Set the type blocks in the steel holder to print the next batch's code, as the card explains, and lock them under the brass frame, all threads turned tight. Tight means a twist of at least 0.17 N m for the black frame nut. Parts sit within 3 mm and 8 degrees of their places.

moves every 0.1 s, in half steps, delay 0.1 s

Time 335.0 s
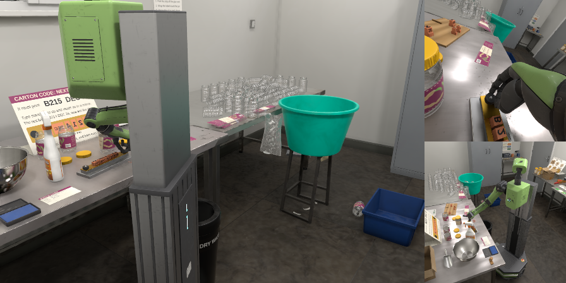C519 R400642627499597522591492541001t505542621i524561626m506554623r490542556e445580581

R497496508
hold
Rt511510498i498489497m500496499
R495496509t511503500i499494498m500502500r500499503
Rt508492502i499503499m501510501r500499505
Rt507484503i500509500m501515502r500496507
Rt508483503i500509499m500514502r500498507
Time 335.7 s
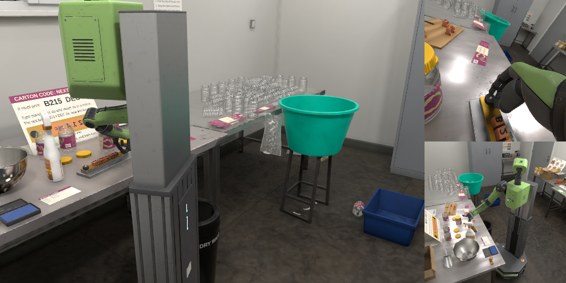C519 R400642627500597523592491538004t505540621i524561626m506556624r490542558e443581581

Rt511485502i500507500m500508501r500499506
Rt507492501i500502500
Rt505496500
hold
R502494498t501500500
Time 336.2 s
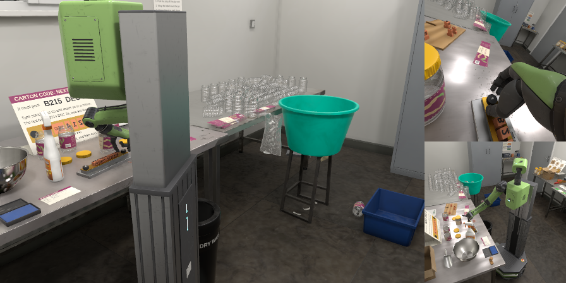C519 R399641628499597524592492538034t517521624i524570626m506570625r490540566e443580581

R501486496502500498500t500501500
R502480498t498502500
R500480500499496496500t498502500
R500486502493478495500t498502500
R500494502487456492500
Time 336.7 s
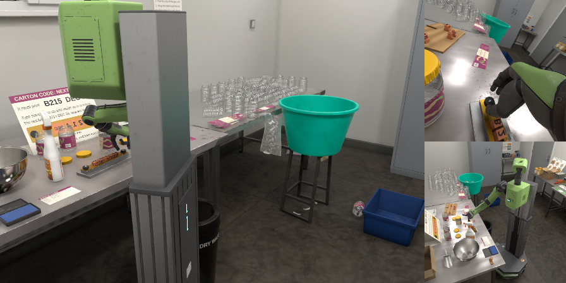C519 R400638627500597524591490539032t516522624i524570626m506570625r490540566e444580582

R502500504482428488500
R502500504482408486500
R502500502486400488500
R500500498493398491500
R498500498495396493500
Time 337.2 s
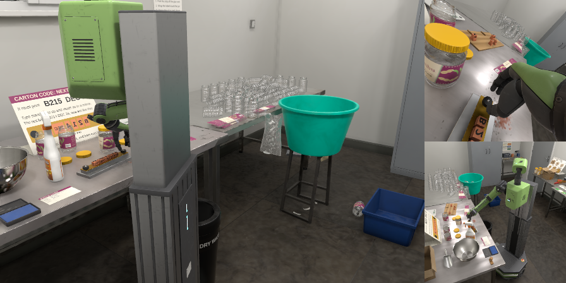C519 R400637628500599511545491589031t515524624i524570626m506570625r490540566e459572587

R498502498495396495500
R500502500494396497500
R500502500491396495500
R498502500491396491500
R498502500495396489500
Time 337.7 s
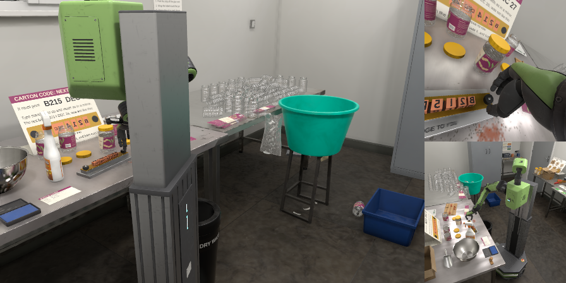C519 R400638628499600505452495587031t515524624i524570626m506570625r490540566e472545602

R498500500502398488500
R500496498511400491500
R502496498517410494500
R504498498520428497500
R502498498512458500500
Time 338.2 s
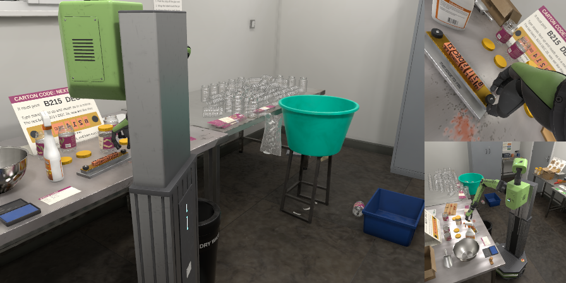C519 R400638627504599512401502514031t515524624i524570626m506570625r490540566e466531610

hold
R500498500500498500500
hold
R500500500i500499500m500499500
R498500500502502500500t500501500
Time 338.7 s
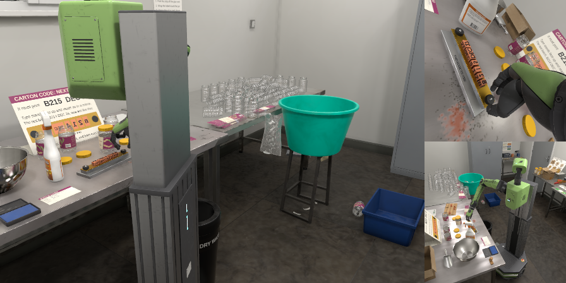C519 R400637627501598517400502495031t515524624i524570626m506570625r490540566e465530611

R494498503504500501500
R494498503504500501500
R494498503504500501500
hold
R500500500502500500500
